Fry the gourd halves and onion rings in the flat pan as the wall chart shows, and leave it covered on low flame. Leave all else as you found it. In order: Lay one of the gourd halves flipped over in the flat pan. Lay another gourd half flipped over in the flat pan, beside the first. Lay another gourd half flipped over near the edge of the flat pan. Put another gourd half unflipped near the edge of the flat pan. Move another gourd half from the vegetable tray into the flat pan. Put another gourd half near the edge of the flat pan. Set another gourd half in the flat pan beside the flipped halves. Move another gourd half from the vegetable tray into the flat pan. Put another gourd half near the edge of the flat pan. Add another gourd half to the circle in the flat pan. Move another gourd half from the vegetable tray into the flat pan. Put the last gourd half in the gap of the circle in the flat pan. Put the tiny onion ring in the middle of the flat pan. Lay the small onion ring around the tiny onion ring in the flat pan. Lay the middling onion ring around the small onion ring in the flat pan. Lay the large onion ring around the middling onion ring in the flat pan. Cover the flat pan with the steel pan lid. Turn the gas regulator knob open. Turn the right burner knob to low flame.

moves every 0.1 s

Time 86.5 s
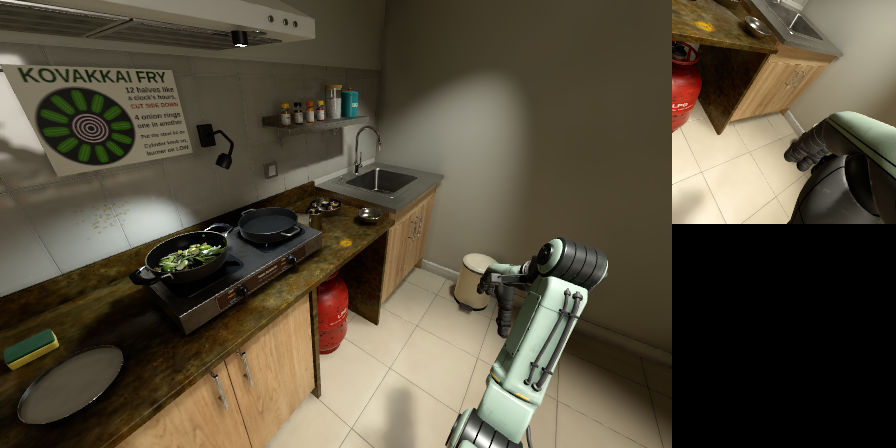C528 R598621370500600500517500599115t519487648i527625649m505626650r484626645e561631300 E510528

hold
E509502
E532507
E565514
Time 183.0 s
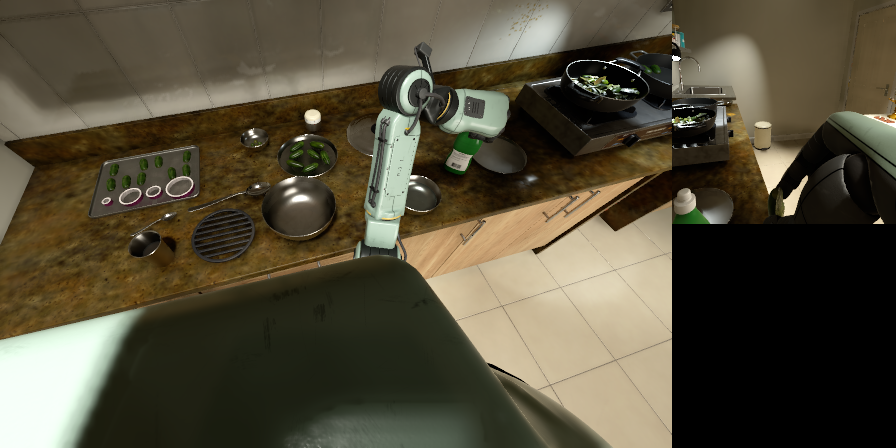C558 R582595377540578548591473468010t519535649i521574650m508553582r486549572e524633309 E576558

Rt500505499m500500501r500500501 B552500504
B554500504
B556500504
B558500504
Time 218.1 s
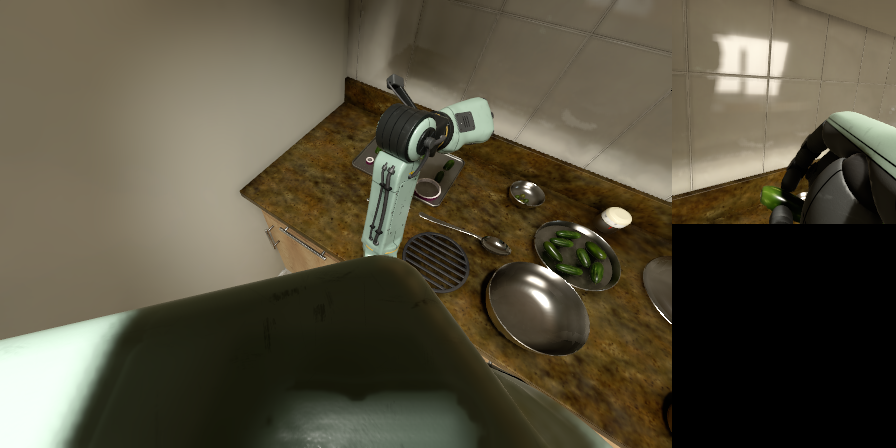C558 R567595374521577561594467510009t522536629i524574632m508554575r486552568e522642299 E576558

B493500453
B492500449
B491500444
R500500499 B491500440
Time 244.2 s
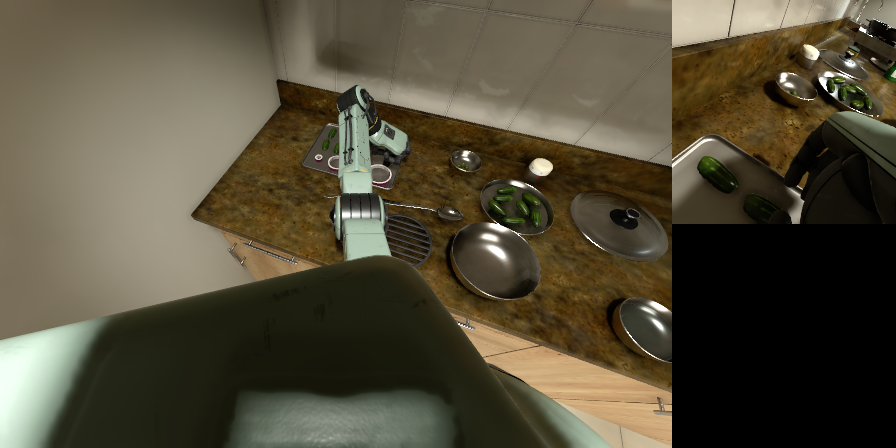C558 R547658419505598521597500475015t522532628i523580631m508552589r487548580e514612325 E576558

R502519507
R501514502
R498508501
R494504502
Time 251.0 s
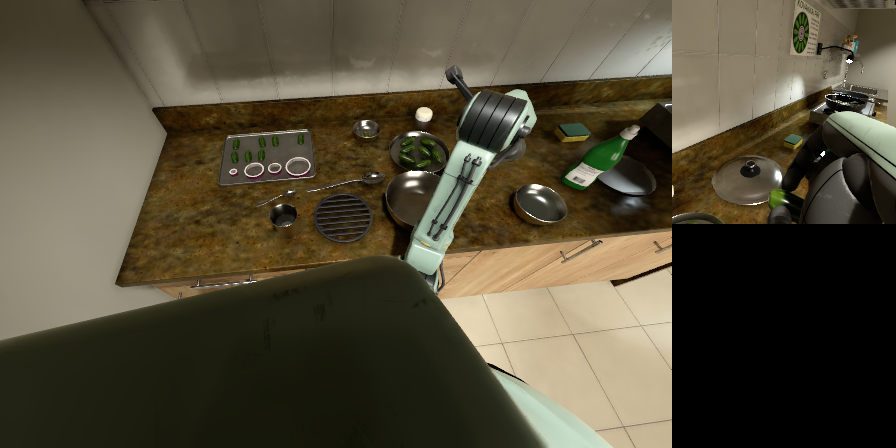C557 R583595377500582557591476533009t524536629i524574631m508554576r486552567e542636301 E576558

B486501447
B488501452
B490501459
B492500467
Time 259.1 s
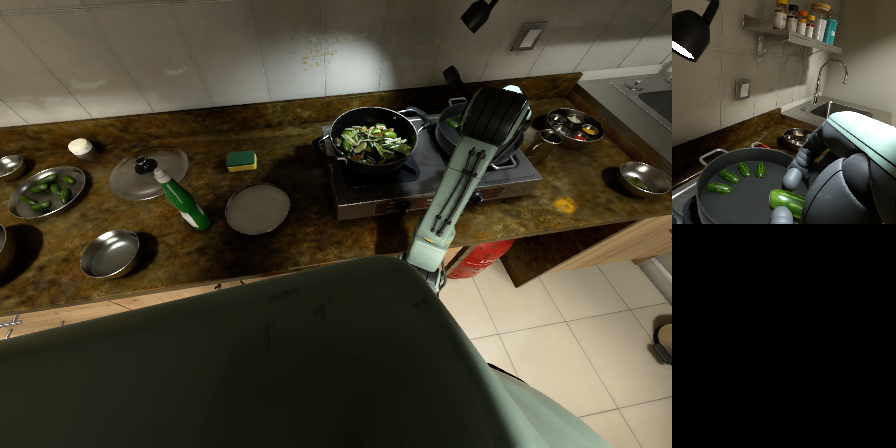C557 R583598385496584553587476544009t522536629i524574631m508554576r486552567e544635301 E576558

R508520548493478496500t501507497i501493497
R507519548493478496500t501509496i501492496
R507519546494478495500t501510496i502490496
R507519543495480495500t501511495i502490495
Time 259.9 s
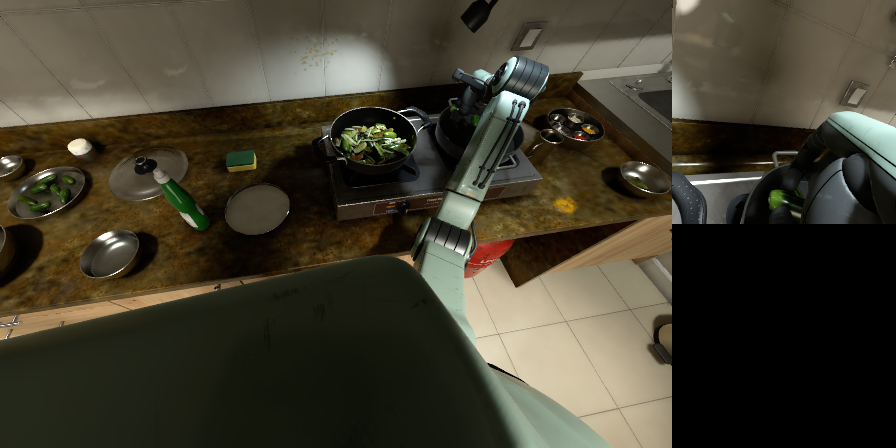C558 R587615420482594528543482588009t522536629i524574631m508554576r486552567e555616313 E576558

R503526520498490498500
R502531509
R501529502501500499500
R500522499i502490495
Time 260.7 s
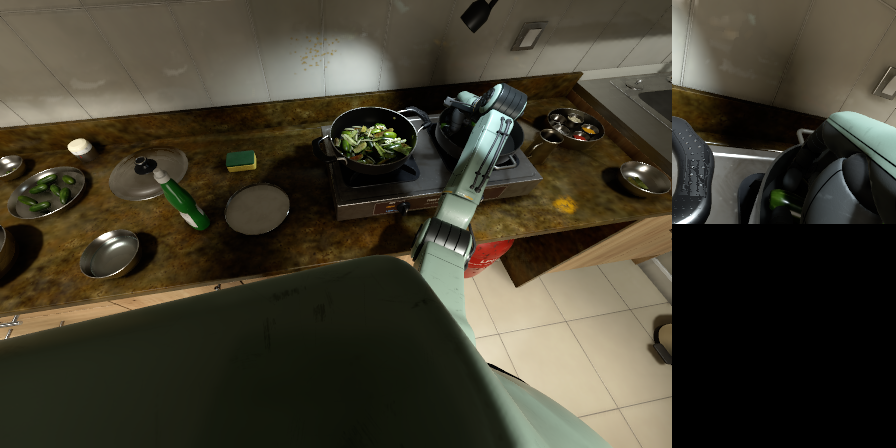C558 R588633425482595525535483592009t523536629i524574631m508554576r486552567e554617312 E576558

hold
hold
R500500500t501505498i501495498
Rt500502499i500498499
Rt499500500i500501500
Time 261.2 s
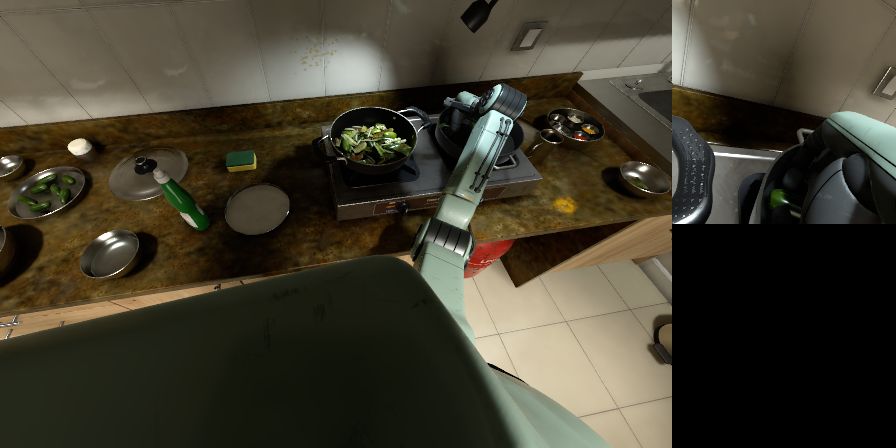C558 R588633425482595525535483592009t523536629i524574631m508554576r486552567e554617312 E576558

Rt500499500
Ri500501500
Rt500496500i499505500m500499505r500498505
Rt500496500i499506500m500498508r500497508
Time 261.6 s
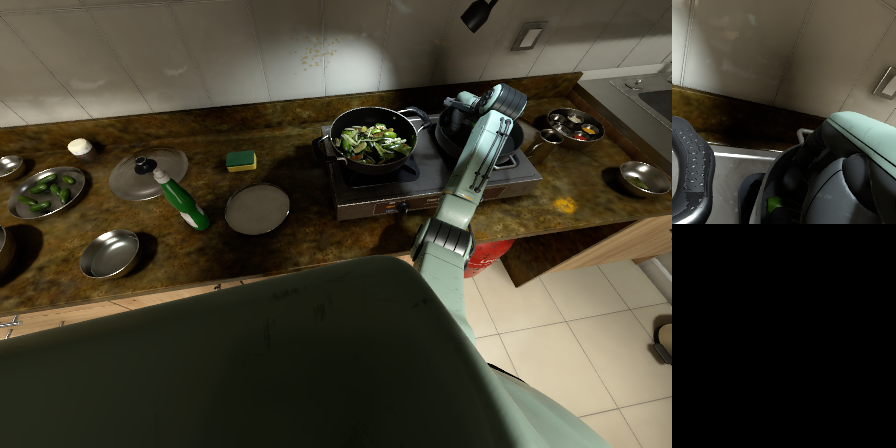C558 R588633425482595525535483592012t523534629i524576631m508554577r487552568e554617312 E576558

Rt499498500m500498509r500497508
Rm500500507r500499506
R500494500m499500506r500499505
R500487500
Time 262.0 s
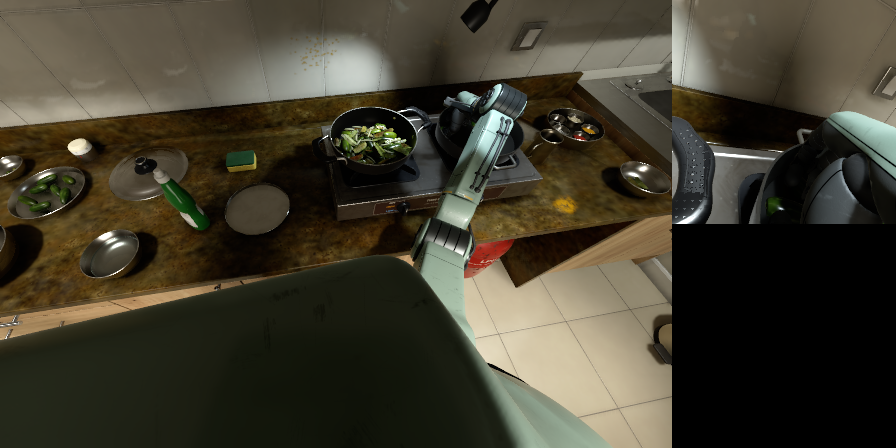C558 R588632425482595525535483592016t522532629i523581631m508552587r487549577e555617312 E576558

R500477500
R500470499
R506464491500504500500
R514459481500510500500
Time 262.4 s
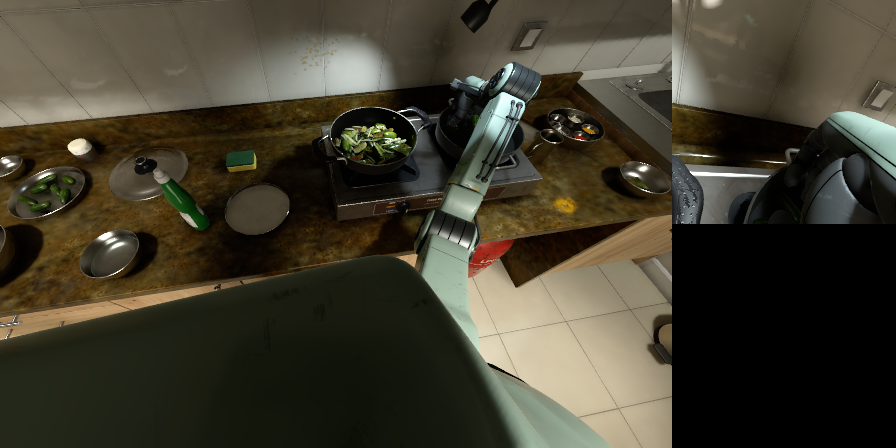C558 R589620424483595525537482591015t522532629i523581631m507552589r487548579e556613314 E576558

R522461470499515500500
R527465462499519500500
R529468458499522500500
R528470457499522500500
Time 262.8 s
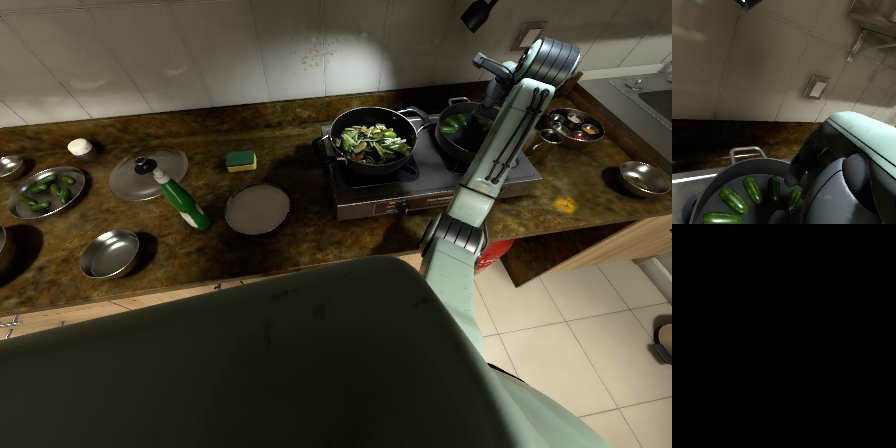C557 R598606411489595529557482580015t522532629i523581631m507552589r487548579e559614312 E576558

R525473462500519500500
R520479469500516500500
R513487480499510500500
R505495492499504500500
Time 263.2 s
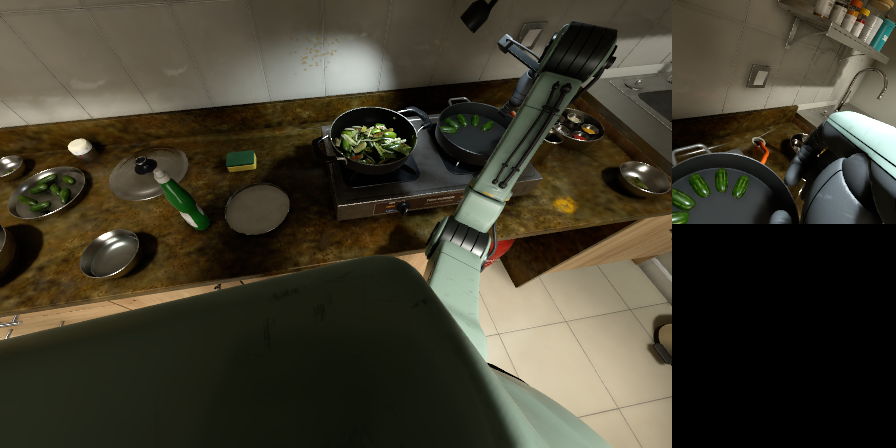C557 R609594396497595532577482561015t522532629i523581631m507552589r487548579e561614311 E576558

hold
hold
hold
hold
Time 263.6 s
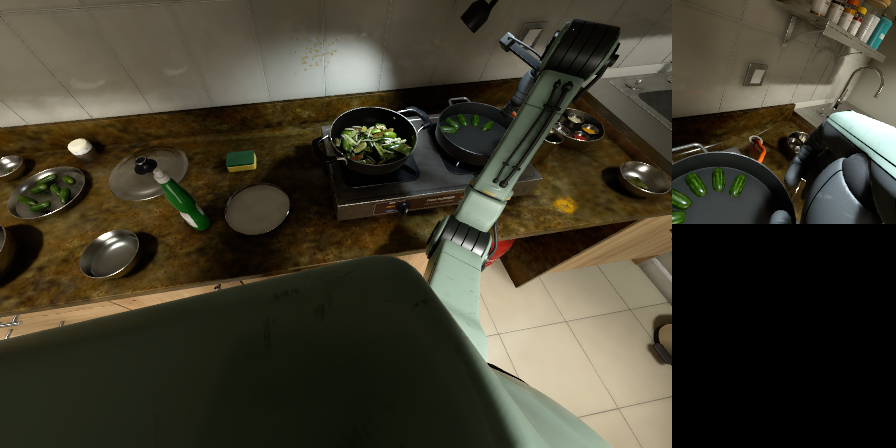C558 R609594395497595531577482561015t522532629i523581631m507552589r487548579e561613311 E576558

B497500500
B494500500
B490500500
B487500499
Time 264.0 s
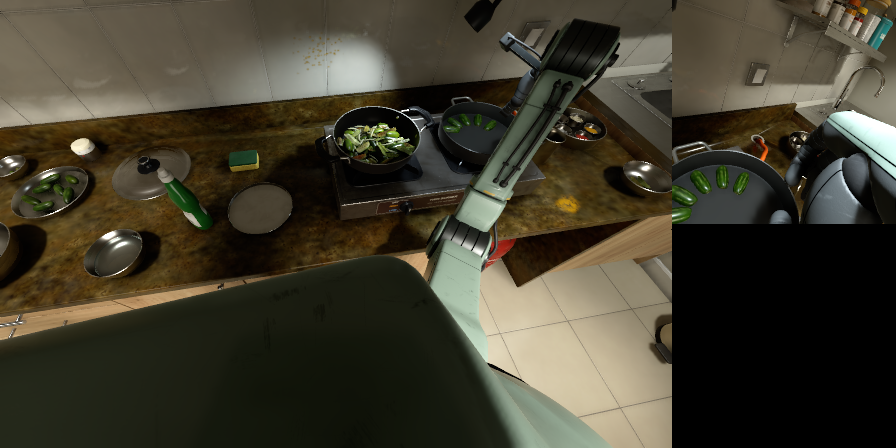C558 R609594395497595531577483561015t522532629i523581631m507552589r487548579e562613311 E576558

B484500499
B482500499
B479500499
B476500498
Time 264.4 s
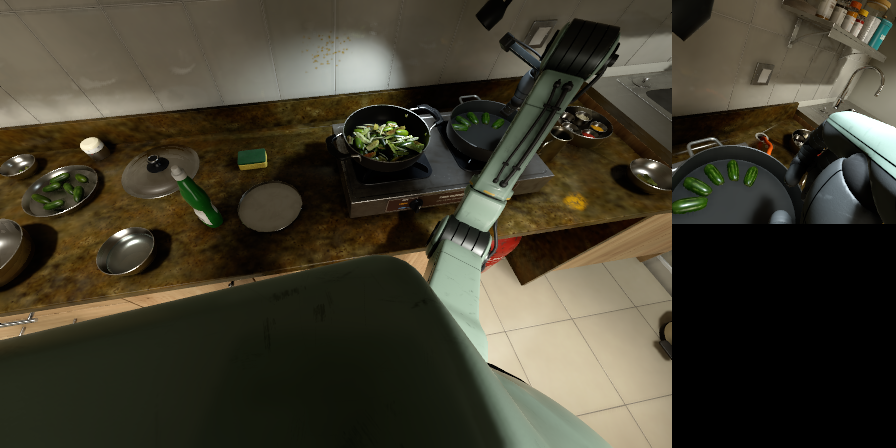C558 R609594395497595531577483561015t522532629i523581631m507552589r487548579e562613311 E576558

B473500498
B471500498
B468500498
B465500498
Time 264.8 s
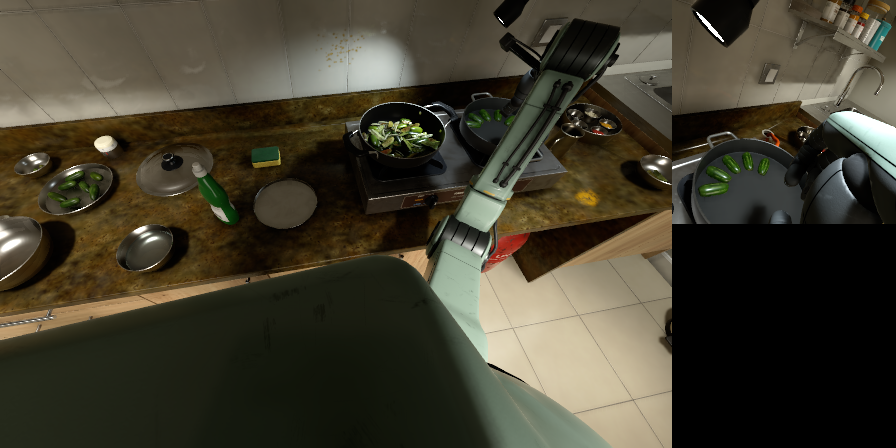C558 R609594395497595531577482561015t522532629i523581631m507552589r487548579e563613311 E576558

B462500498
B460500497
B458500497
B455500497
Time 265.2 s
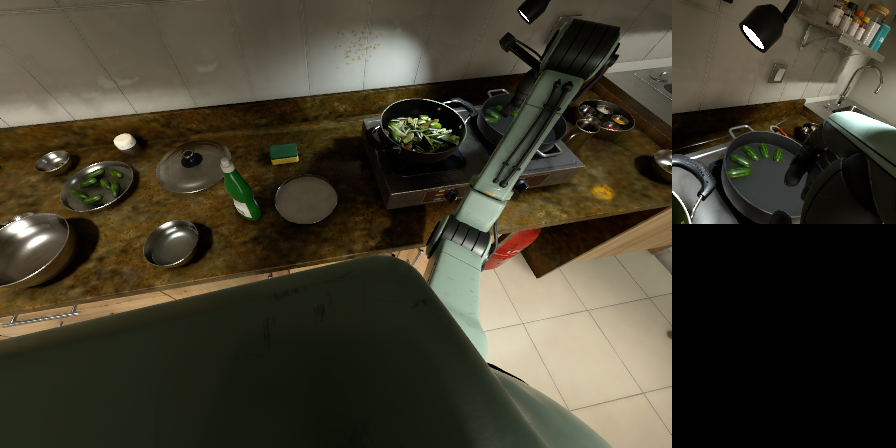C558 R609594395497595531577482561015t522532629i523581631m507552589r487548579e561613311 E576558

B453500497
B451500497
B449500497
B447500497
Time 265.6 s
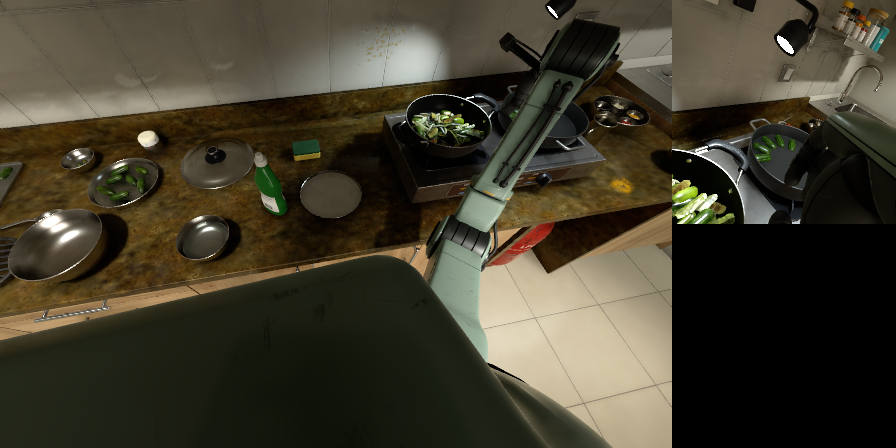C558 R609594395497595531577482561015t522532629i523581631m507552589r487548579e564613311 E576558

B445500497
B443500497
B442500496
B440500496
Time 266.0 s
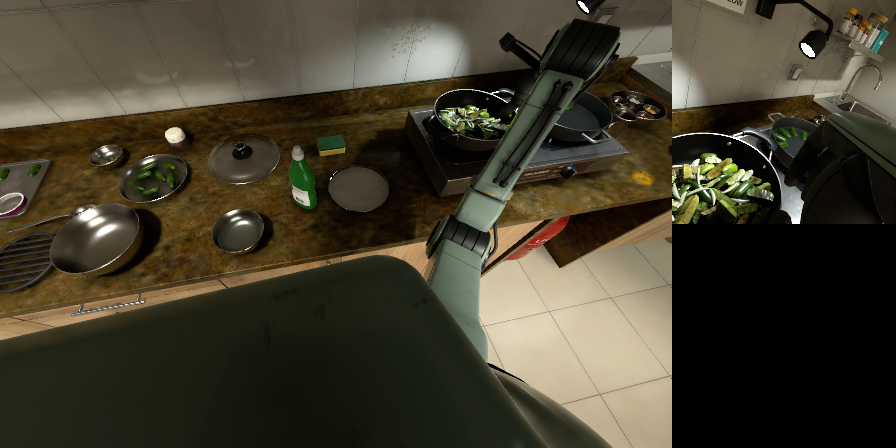C558 R609594395497595531577482561015t522532629i523581631m507552589r487548579e564613312 E576558

B439500496
B438500496
B437500496
B435500496
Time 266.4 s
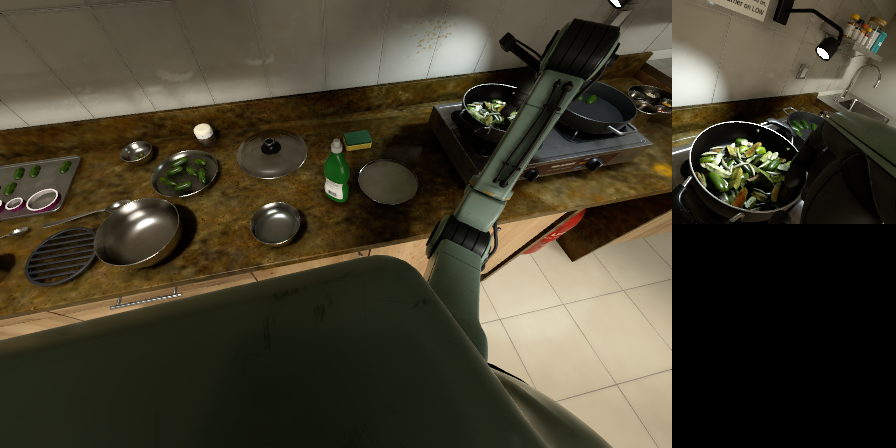C558 R609594395497595531577482561015t522532629i523581631m507552589r487548579e565613312 E576558

B434501496
B434501496
B433500498
B432500498
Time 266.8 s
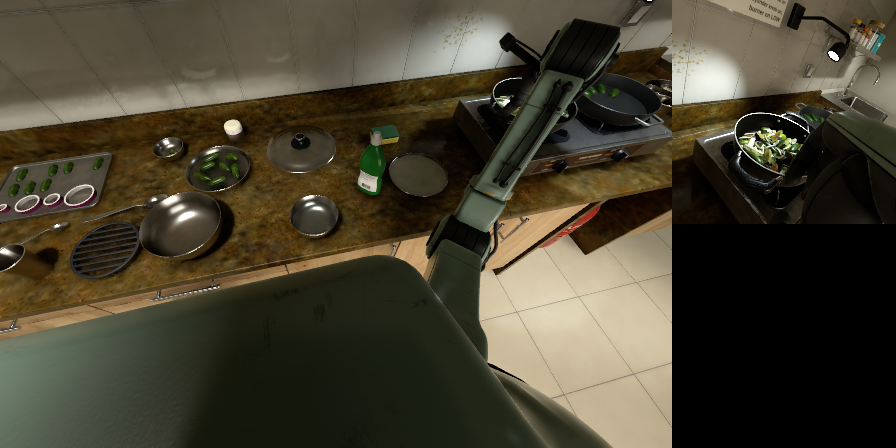C557 R609594395497595531577482561015t522532629i523581631m507552589r487548579e565613312 E576558

B432500496
B432500496
B432500496
B432501495
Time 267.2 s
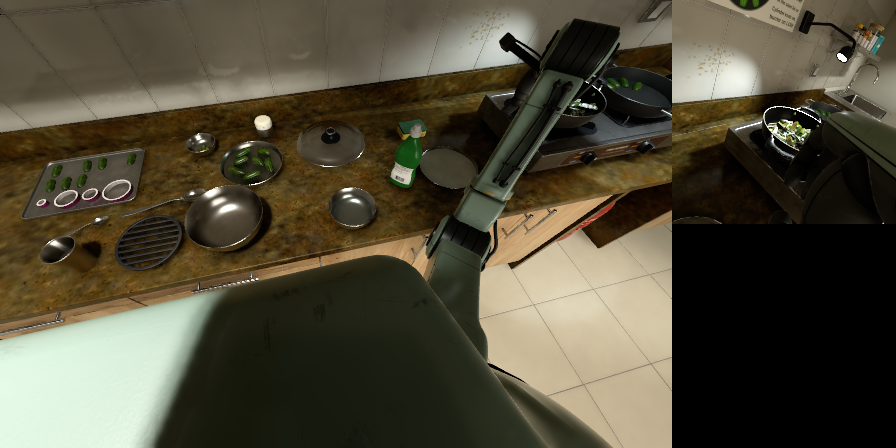C558 R609594395497595531577482561015t522532629i523581631m507552589r487548579e565613312 E576558

B432501496
B432500498
B433500498
B434500496
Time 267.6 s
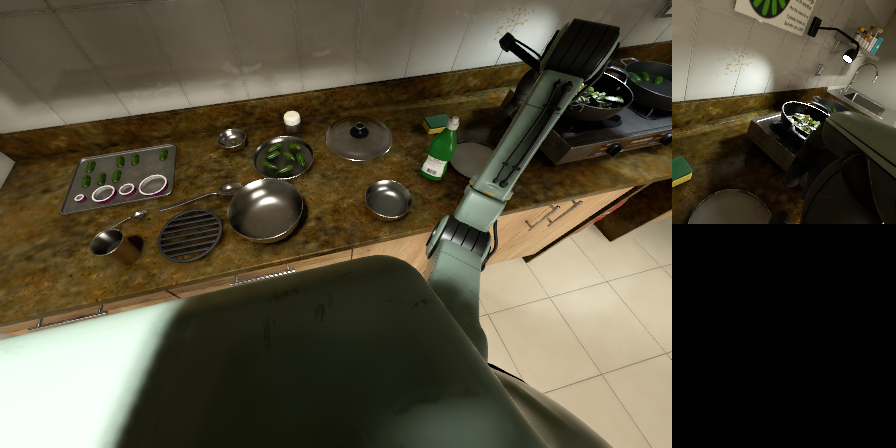C558 R609594395497595531577482561015t522532629i523581631m507552589r487548579e565613312 E576558

B434500496
B435500496
B436501496
B437501496
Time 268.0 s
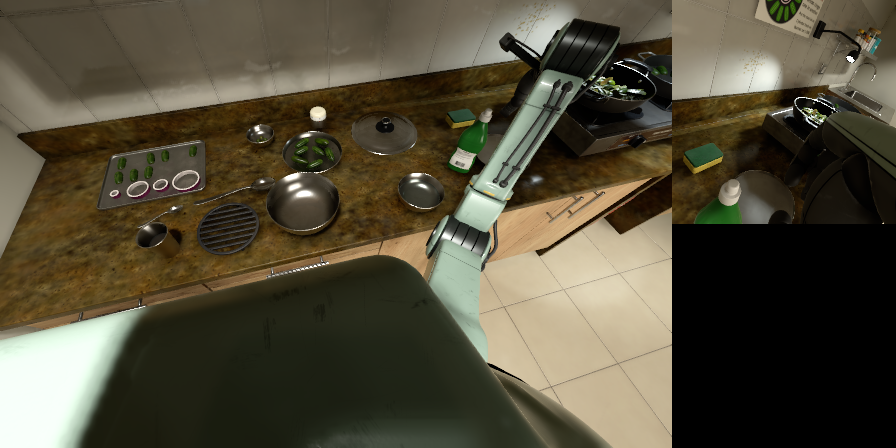C558 R609594395497595531577482561015t522532629i523581631m507552589r487548579e565613312 E576558

B438500498
B439500498
B441500497
B443500496
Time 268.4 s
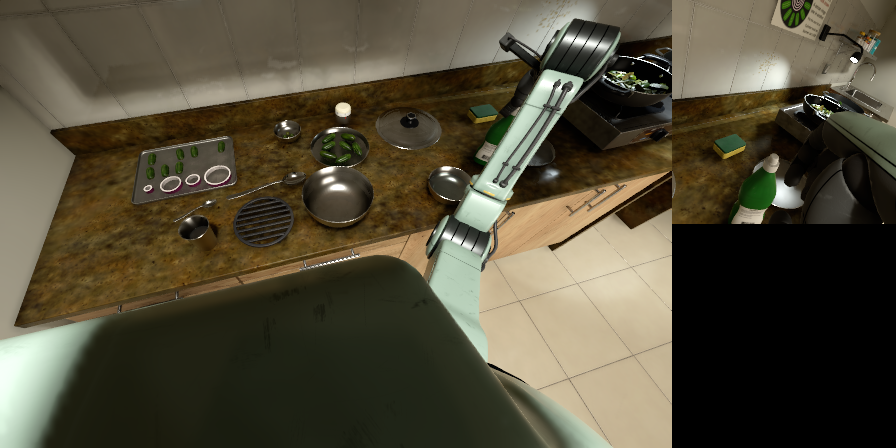C558 R609594395497595531577482561015t522532629i523581631m507552589r487548579e565614311 E576558

B444500497
B446500496
B448500497
B450500497
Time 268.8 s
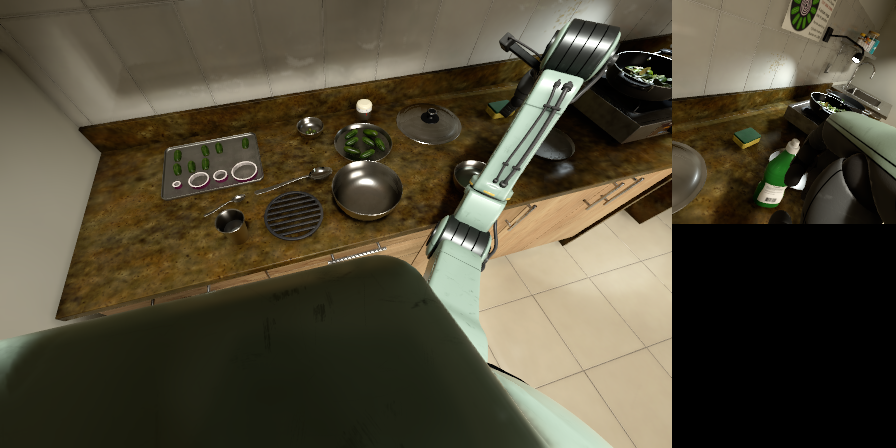C558 R609594395497595531577482561015t522532629i523581631m507552589r487548579e564613311 E576558

B452500497
B454501497
B456501497
B459500499
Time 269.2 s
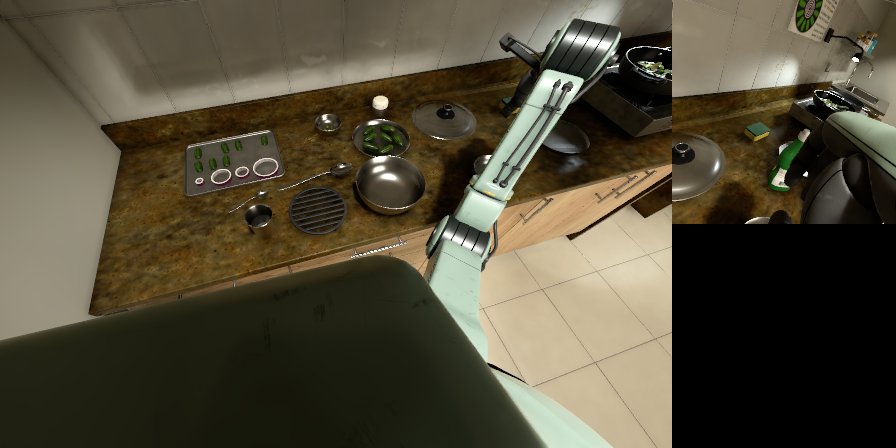C557 R609594395497595531577482561015t522532629i523581631m507552589r487548579e564614311 E576558

B461500500
B464500499
B466500498
B469500498
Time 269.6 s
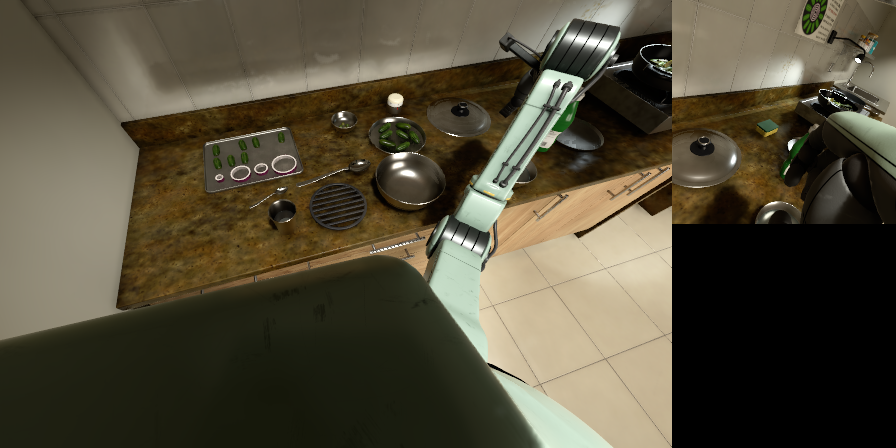C558 R609594395497595531577482561015t522532629i523581631m507552589r487548579e563613311 E576558

B472500498
B474500498
B477500499
B480500499
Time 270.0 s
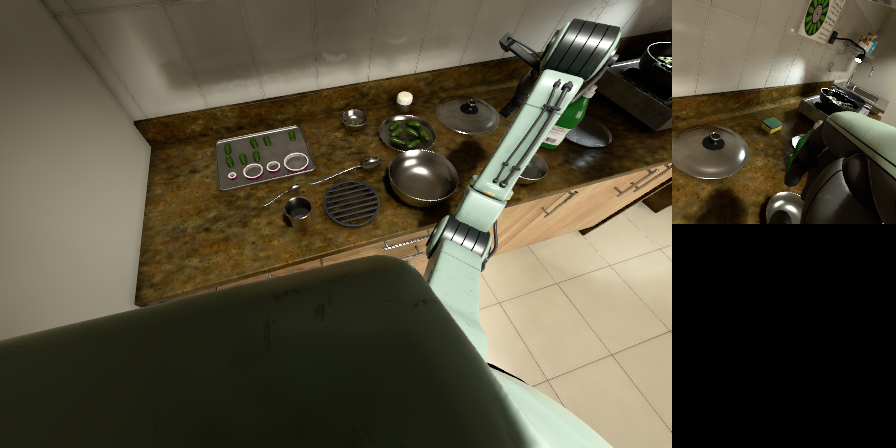C558 R609594395497595531577482561015t522532629i523581631m507552589r487548579e563614311 E576558

B483500499
B486500499
B489500499
B492500499
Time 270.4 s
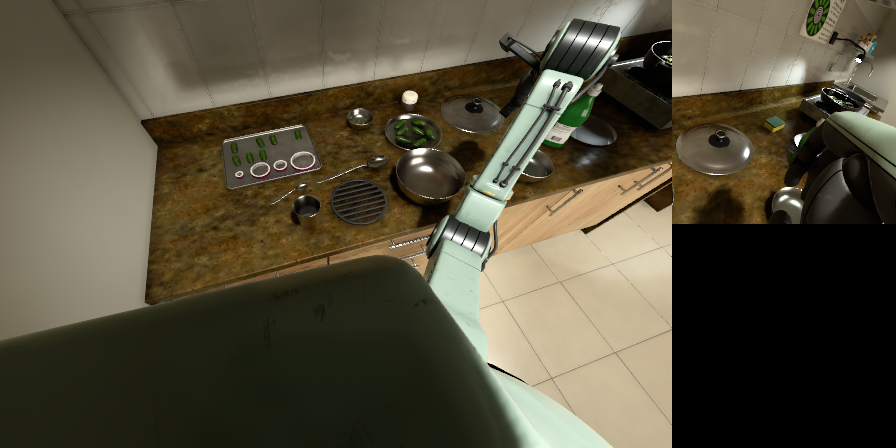C558 R609594395497595531577482561015t522532629i523581631m507552589r487548579e562613311 E576558

B495500500
hold
hold
hold
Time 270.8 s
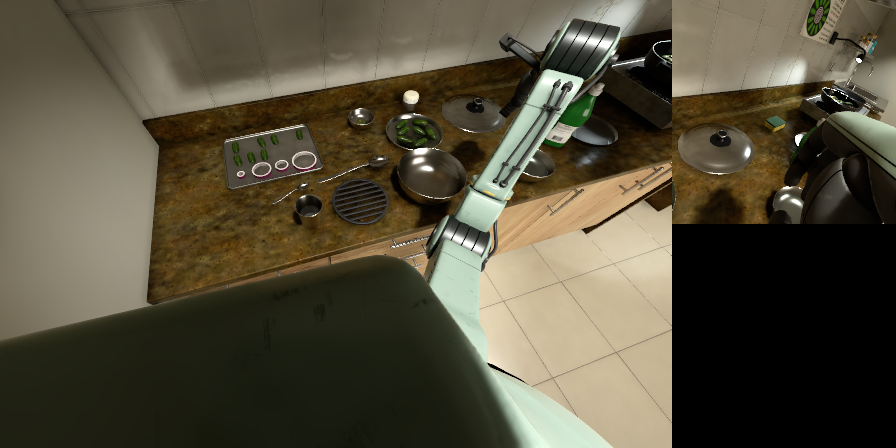C558 R609594395497595531577482561015t522532629i523581631m507552589r487548579e561613311 E576558

B500500501
B501500506
B503500513
B505500521
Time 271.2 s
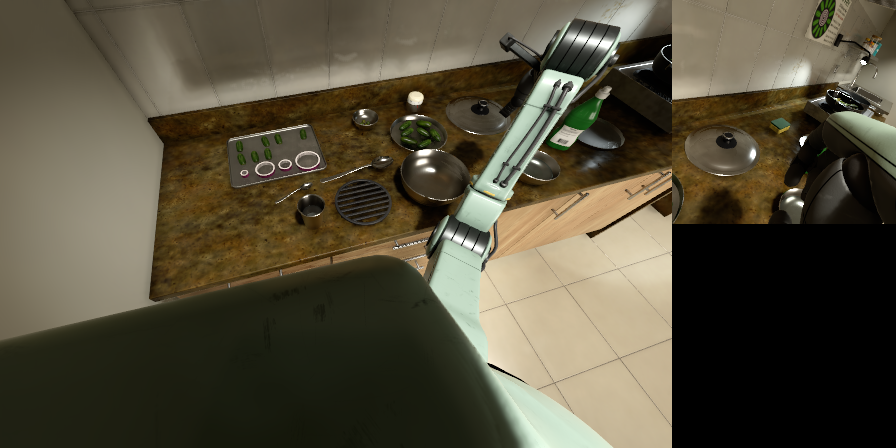C557 R609594395497595531577482561015t522532629i523581631m507552589r487548579e562613310 E576558

R500501501 B507500528
R499500501 B509500535
B510500540
B511500546
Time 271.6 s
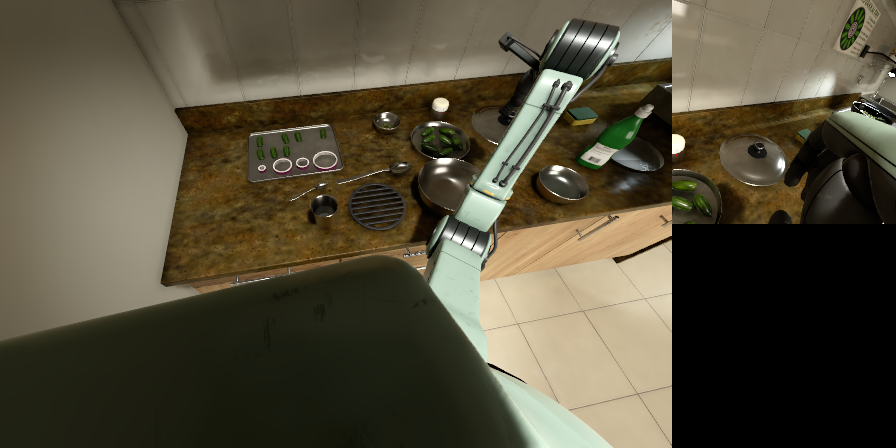C558 R609594396497595531577482561015t522532629i523581631m507552589r487548579e562613309 E576558

B512501552
R499500501 B514501556
B515501559
B515501562
